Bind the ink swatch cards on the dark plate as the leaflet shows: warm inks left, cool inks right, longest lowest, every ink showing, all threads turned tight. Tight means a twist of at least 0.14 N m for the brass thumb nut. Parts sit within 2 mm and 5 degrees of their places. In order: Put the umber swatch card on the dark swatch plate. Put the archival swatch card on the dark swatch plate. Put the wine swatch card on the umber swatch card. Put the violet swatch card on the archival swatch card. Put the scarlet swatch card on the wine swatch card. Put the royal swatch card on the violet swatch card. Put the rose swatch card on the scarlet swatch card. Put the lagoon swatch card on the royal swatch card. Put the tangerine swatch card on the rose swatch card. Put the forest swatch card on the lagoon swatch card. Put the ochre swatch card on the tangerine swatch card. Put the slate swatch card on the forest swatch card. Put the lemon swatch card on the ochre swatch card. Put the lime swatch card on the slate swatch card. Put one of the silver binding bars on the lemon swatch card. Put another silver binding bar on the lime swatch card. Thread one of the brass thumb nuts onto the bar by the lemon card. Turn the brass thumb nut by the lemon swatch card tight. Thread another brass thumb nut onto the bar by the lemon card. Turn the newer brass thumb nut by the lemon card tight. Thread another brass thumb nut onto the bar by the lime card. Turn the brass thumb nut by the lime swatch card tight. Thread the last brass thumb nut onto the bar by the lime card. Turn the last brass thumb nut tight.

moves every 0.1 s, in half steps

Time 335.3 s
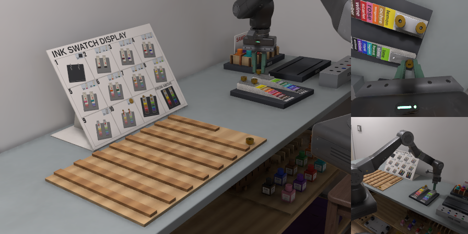C522 R572635668499600500413500549020e585520595

R502498498500604500500
R502498498500604500500
R502498498500604500500
R502500498500604500500
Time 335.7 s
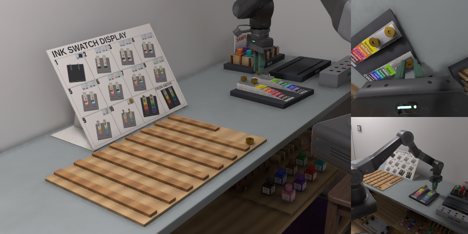C522 R572635668500600500472500596020e585520595

R502500498500604500500
R502500498500604500500
R502500498500604500500
R502500498500604500500
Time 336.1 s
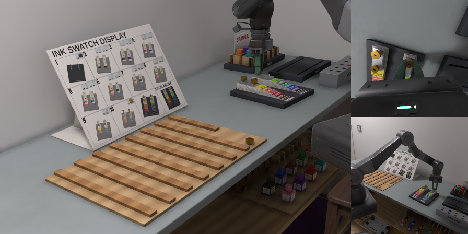C522 R572635668500600500547500588020e585520595

R503500496500604500500
R503500496500604500500
R503500496498604500500
R503500496498604500500
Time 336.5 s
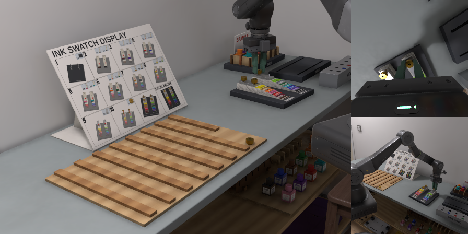C522 R572635669500600500596500529020e585521595

R503500496500604500500
R503500496500604500500
R501500496500604500500
R501500496500604500500
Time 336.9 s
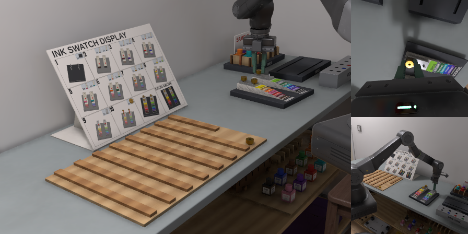C522 R572635668500600500589500454020e585521595

R501500496500604502500
R500500498500604502500
R500500498500604500500
R500500498500604500500
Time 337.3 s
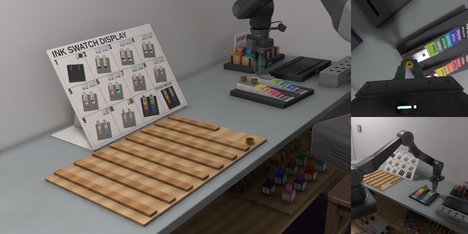C522 R572635668500600500540500408020e585521595

R500500498500604500500
R500500498500604500500
R500500498500604500500
R500500498500604500500
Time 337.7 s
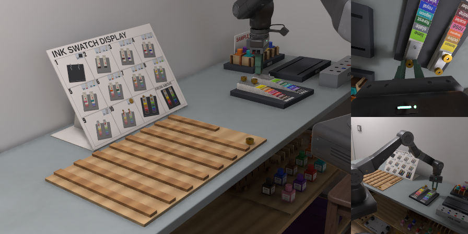C522 R572635668500600500455500411020e585521595

R500500498500598500510
R500500498500562500507
hold
hold
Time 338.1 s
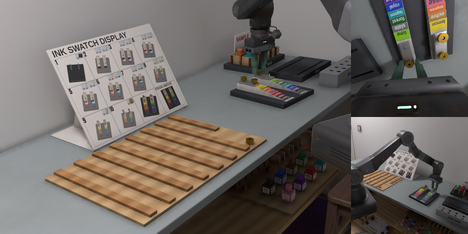C522 R572635668500600500419500441028e585521595

R500498498500492500500
R500498498500454500500
R500498498500412500500
R500498498500392500500
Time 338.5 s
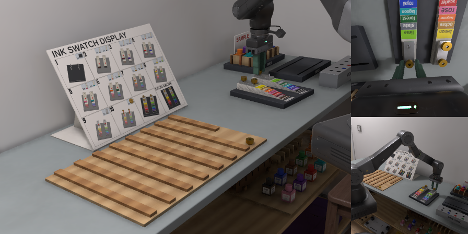C522 R572635668500600500443500418027e585521595

R500498498500390500500
R500498498500390502500
R500498498500388502500
R500498500502388500500
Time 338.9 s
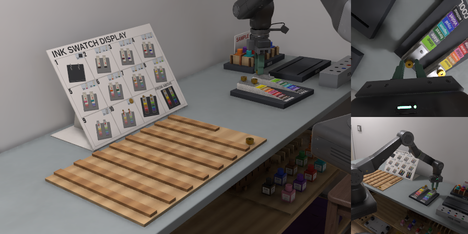C522 R572635668500600500523500403027e585521595

R500498498502388500500
R500498498500390500500
R500498498500390500500
R500498498500388500500
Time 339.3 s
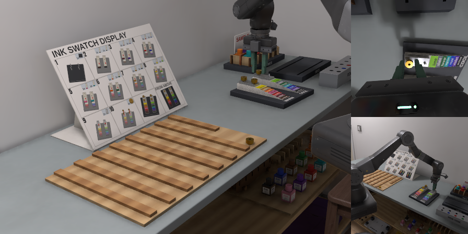C522 R572635668500600500587500451027e585521595

R500498498500388500500
R500498498500390500500
R500498498500390500500
R500498498502388500500
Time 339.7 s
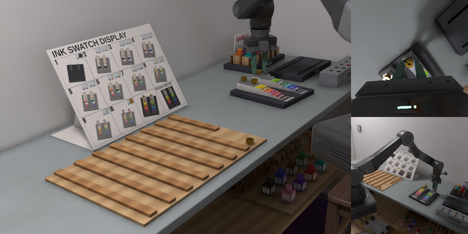C522 R572635668499600500595501532027e585521595

R500500498502388500500
R500498498500388498500
R500498500500390498500
R500498498500390500500
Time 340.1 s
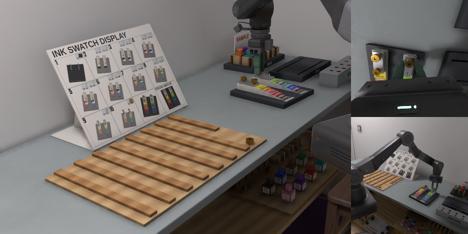C522 R572635668500600500549500587027e585521595

R500498498500388500500
R500498498502388500500
R500498498502390500500
R500498498500390500500
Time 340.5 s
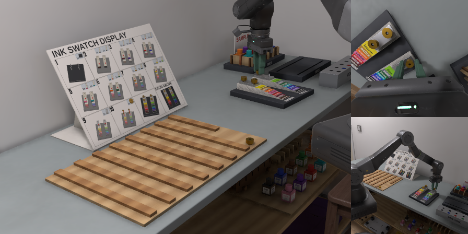C522 R572635668500600500460500591027e585520595

R500498498500388500500
R500500498500388500500
R500498498500388500500
R500498498500390500500
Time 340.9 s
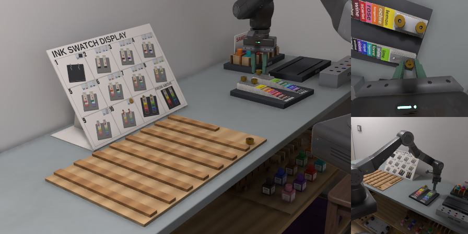C522 R572635668500600500405500531027e585521595

R500498498502398500500
R500498498502434500500
R500498498500476500500
hold
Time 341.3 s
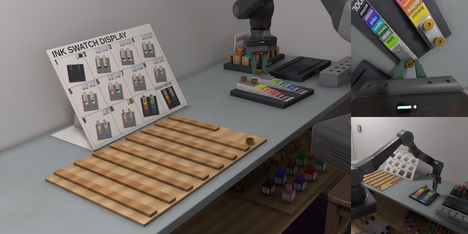C522 R572635668500600500402500482027e585521595

hold
R500498498500500500473
hold
hold
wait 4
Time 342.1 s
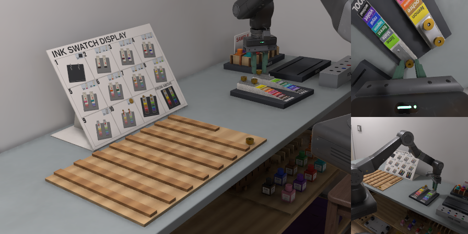C522 R572635668500600500402500482021e585521595

hold
hold
hold
R500498498500524500500
R500498498500564500500
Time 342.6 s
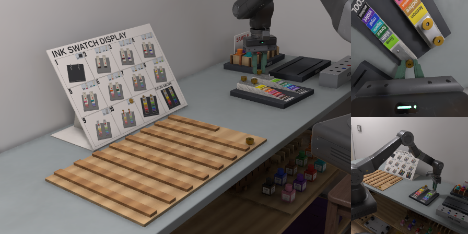C522 R572635668500600500401500484020e585521595

R502500498500594500500
R502500498500604500500
R502500498500604500500
R502500498500604500500
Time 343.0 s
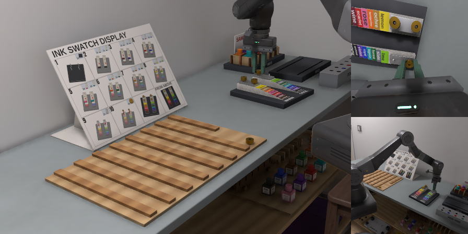C522 R572635668500600500413500550020e585521595

R502500498500604500500
R502500498500604500500
R502500498500604500500
R502500498500604500500
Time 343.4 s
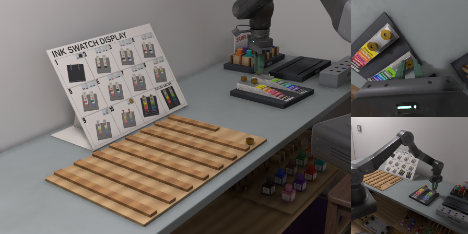C522 R572635668500600500483500599020e585521595

R502500498500604500500
R502500498500604500500
R502500498500604500500
R502500498500604500500
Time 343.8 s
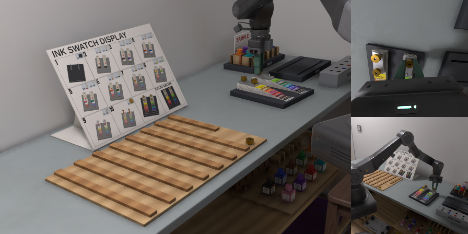C522 R572635668500600500557500582020e585521595

R503500496500604500500
R503500496500604500500
R503500496500604500500
R503500496500604500500
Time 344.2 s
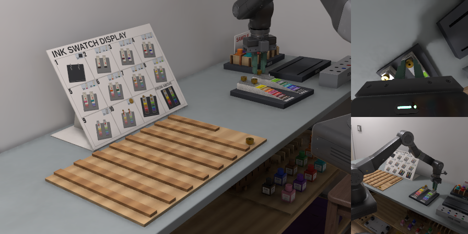C522 R572635669500600500598500518020e585521595

R503500496500604500500
R501500496500604500500
R501500496500604502500
R501500496500604502500
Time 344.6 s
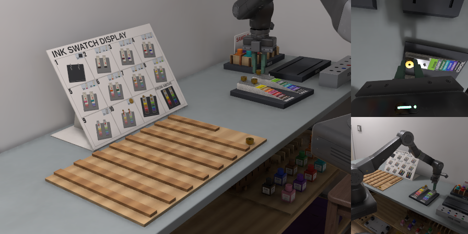C522 R572635668500600500583500444020e585521595

R501500496500604500500
R500500498500604500500
R500500498500604502500
R500500498500604502500
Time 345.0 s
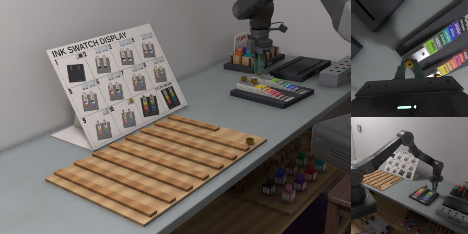C522 R572635668500600500520500402020e585521595

R500500498500604500500
R500500498500604500500
R500500498500604500500
R500500498500604500500
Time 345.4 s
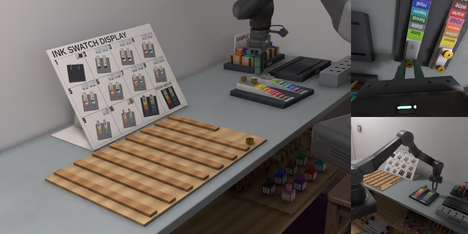C522 R572635668500600500445500416020e585521595

R500500498500580500510
R500500498500540500507
hold
hold
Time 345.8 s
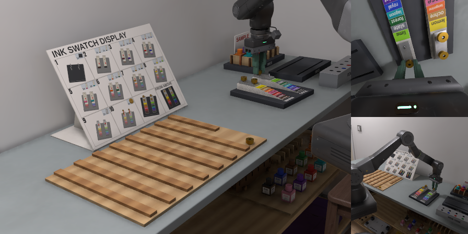C522 R572635668500600500418500442020e585521595

hold
hold
R500498498500476500500
R500498498500434500500
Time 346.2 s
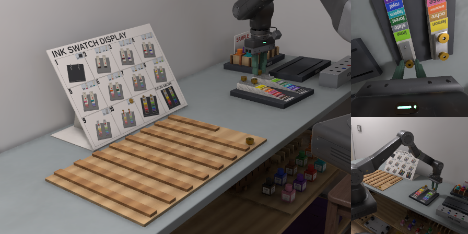C522 R572635668500600500423500437027e585521595

R500498498500406500500
R500498498500398500500
R500498498500396500500
R500498500500396500500
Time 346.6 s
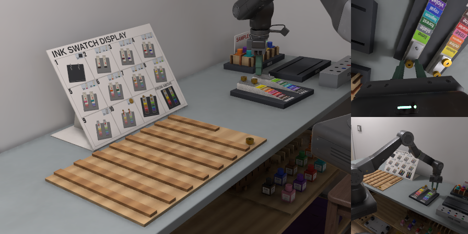C522 R572635668500600500475500403027e585521595

R500498500500396500500
R500498498500396500500
R500498498500396500500
R500498498500396500500
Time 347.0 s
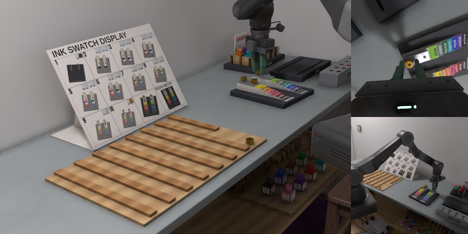C522 R572635668500600500559500419027e585521595

R500498498500396500500
R500498498500396500500
R500498498500396500500
R500498498500396500500
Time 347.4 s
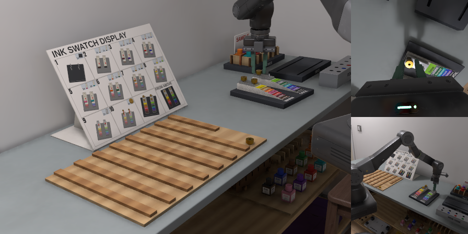C522 R572635668500600500597500474027e585521595

R500500498500396500500
R500498498500396500500
R500498498500396500500
R500498498500396500500
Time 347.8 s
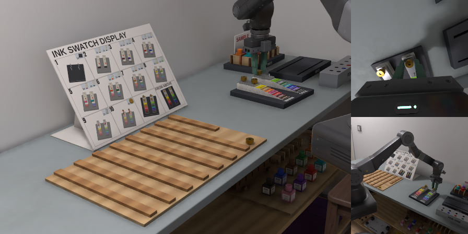C522 R572635668500600500581500558027e585521595

R500500498502396500500
R500498498502396500500
R500498498500398500500
R500498498500398500500
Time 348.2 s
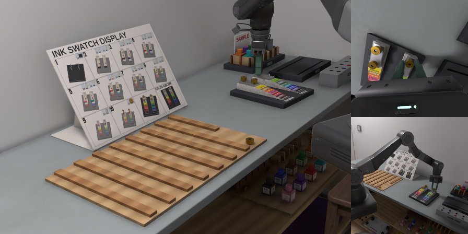C522 R572635668500600500527500596027e585521595

R500498498500396500500
R500498498502396500500
R500498498502396500500
R500498498500396500500
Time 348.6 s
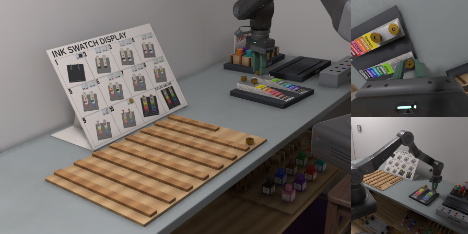C522 R572635668499600500452500588027e585521595

R500498498500396498500
R500500498500396500500
R500498498500396500500
R502498500502396500500
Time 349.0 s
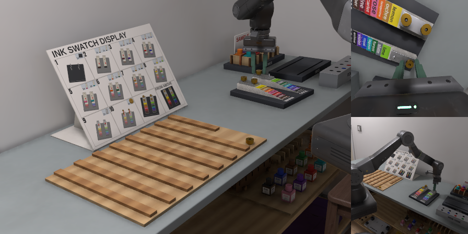C522 R572635668500600500402500519027e585521595

R500498498502420500500
R500498498500460500500
hold
hold
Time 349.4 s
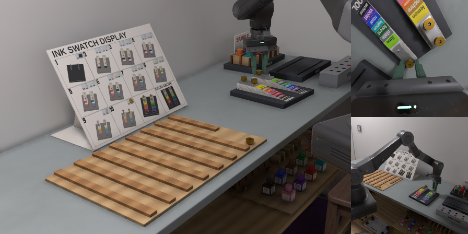C522 R572635668500600500402500482027e585521595

hold
R500498498500502500473
hold
hold
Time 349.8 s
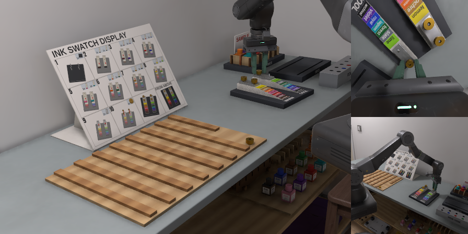C522 R572635668500600500402500482021e585521595

hold
hold
hold
R500498498500522500500
R500500498500564500500
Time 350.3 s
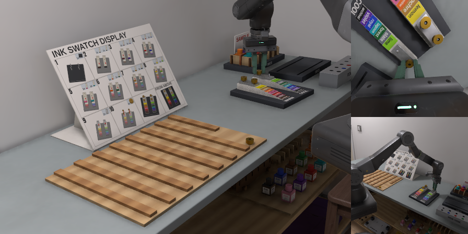C522 R572635668500600500401500489021e585521595

R500500498500594500500
R500500498500602500500
R502500498500604500500
R502500498500604500500
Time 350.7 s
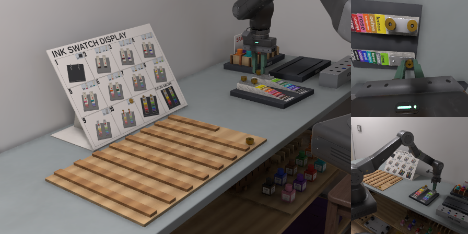C522 R572635668500600500425500566021e585521595

R502500498500604500500
R500500498500604500500
R500500498500604500500
R500500498500604500500
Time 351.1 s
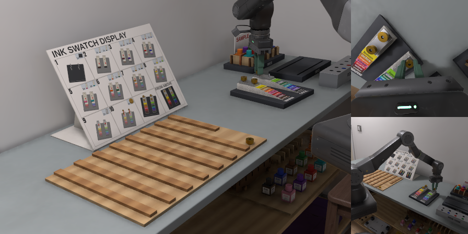C522 R572635668500600500483500599021e585521595

R502500498500604500500
R502500498500604500500
R502500498500604500500
R502500498500604500500
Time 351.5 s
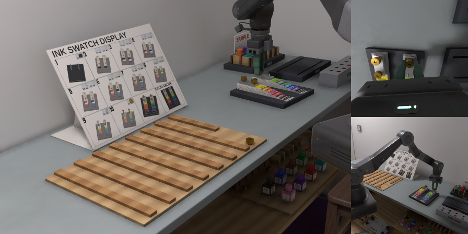C522 R572635668500600500565500576021e585521595

R500500498500604500500
R500500498500604500500
R500500498500604500500
R502500498500604500500
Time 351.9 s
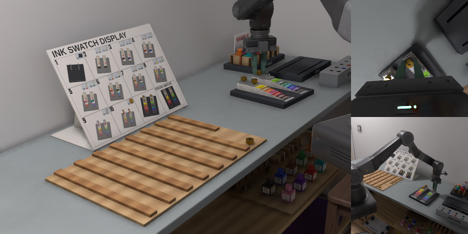C522 R572635668500600500598500518021e585521595

R502500498500604500500
R502500498500604500500
R500500498500604500500
R500500498500604500500
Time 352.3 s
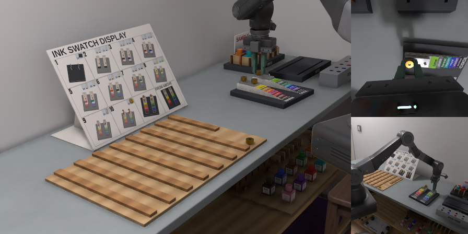C522 R572635668500600500583500444021e585521595

R500500498500604500500
R500500498500604500500
R500500498500604500500
R500500498500604500500
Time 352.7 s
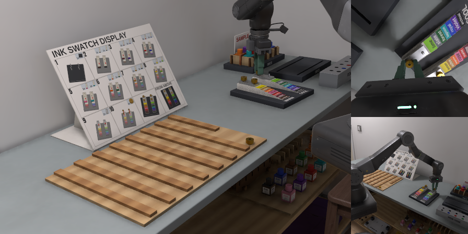C522 R572635668500600500510500401021e585521595

R500500498500604500500
R500500498500604500500
R500500498500604500500
R500500498500604500500
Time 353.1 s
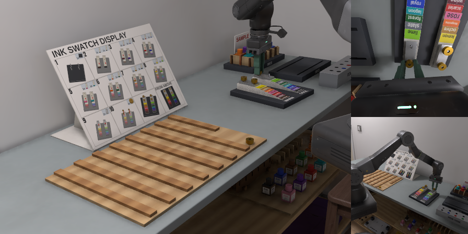C522 R572635668500600500437500422021e585521595

R500500498500582500510
R500500498500540500506
hold
hold
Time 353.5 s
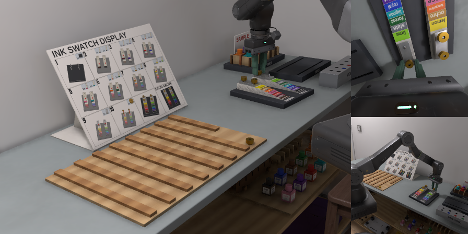C522 R572636668500600500418500442027e585521595

hold
hold
R500498498502476500500
R500498498502436500500
R500498498500406500500
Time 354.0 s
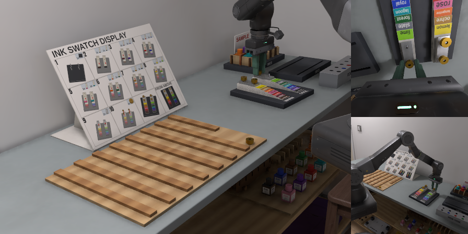C522 R572636668500600500433500426027e585521595

R500498498500396500500
R500498498500396500500
R500498498500396500500
R500498498500396500500
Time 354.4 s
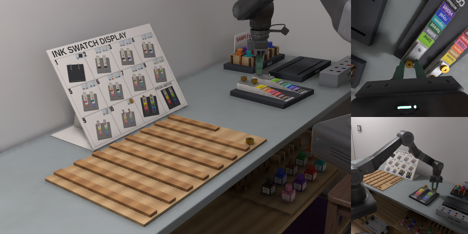C522 R572636668500600500505500400027e585521595

R500498498500396500500
R500498498500396500500
R500498498500396500500
R500498498500398500500
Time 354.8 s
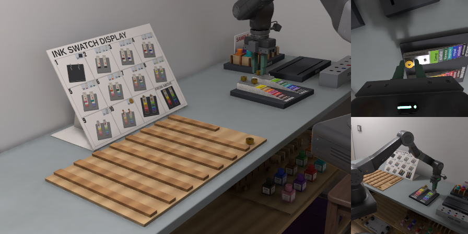C522 R572636668500600500574500432027e585521595

R500498498500398500500
R500498500500396500500
R500498500500396500500
R500498498500396500500
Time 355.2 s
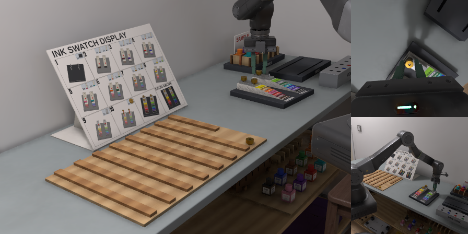C522 R572636668500600500600500503027e585521595

R500498498502396500500
R500498498502396500500
R500498498500396500500
R500498498500396500500
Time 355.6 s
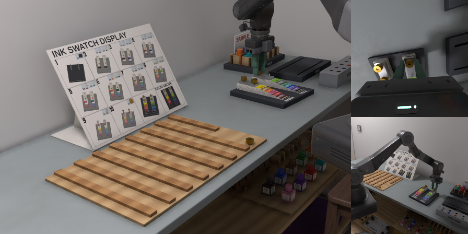C522 R572635668500600500576500565027e585521595

R500498498500396500500
R500498498500396500500
R500498498502396500500
R502498498502396500500
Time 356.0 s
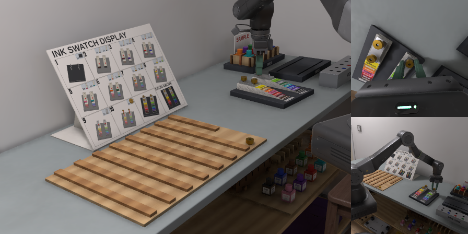C522 R572635668499600500508500600027e585521595

R502498498500396498500
R500498498500396498500
R498498498500396500500
R500498498500396500500
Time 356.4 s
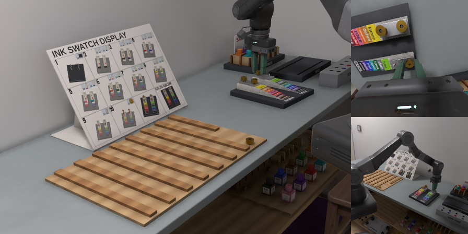C522 R572635668500600500436500576027e585521595

R500498498500396500500
R500498498502396500500
R500498498502396500500
R500498498500420500500
